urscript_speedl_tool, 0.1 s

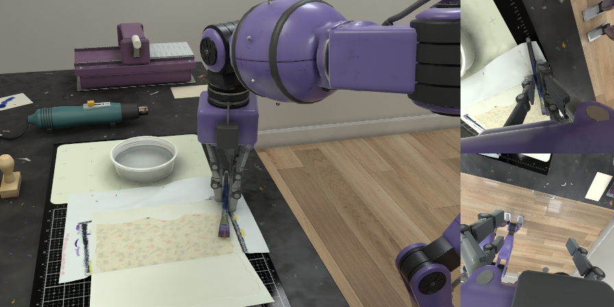R 112 245 981, 0 100 0, -25 0 97, 128. L 6 476 698, 0 100 0, 100 0 -1, 10. Camera 507, 1 50 86, 100 -3 0

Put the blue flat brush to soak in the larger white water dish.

speedl(in_tool([0.000, 0.000, 0.000, 0.00, 0.00, 0.00]), a=5) # right
rq_move(0) # right
speedl(in_tool([0.014, -0.018, -0.090, 0.00, 0.00, 0.00]), a=5) # left
rq_move(240) # left
